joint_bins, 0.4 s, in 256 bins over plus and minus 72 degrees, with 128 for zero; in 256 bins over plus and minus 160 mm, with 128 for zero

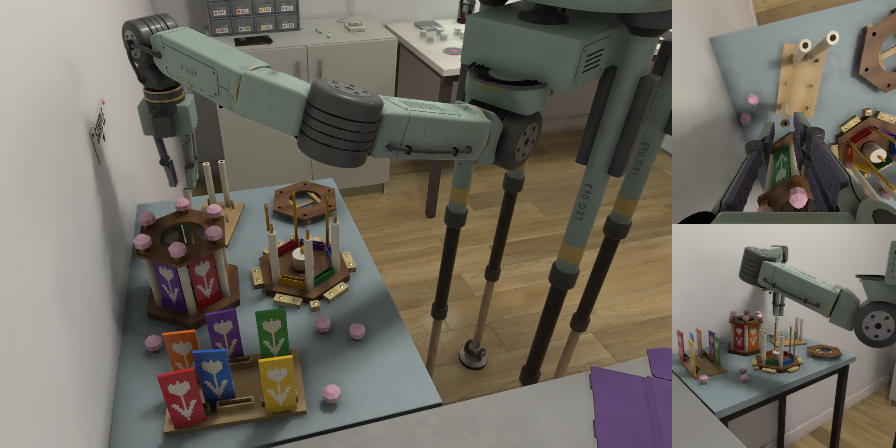R joints -2 108 86 83 73 96 46, 651 -374 149, 0 0 -100, -78 62 0, 23. Torso joints 618. Base. Camera 958 420 617, -53 -61 -59, -76 66 -1

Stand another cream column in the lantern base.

127 126 129 130 129 126 127 50 128 128 128 128
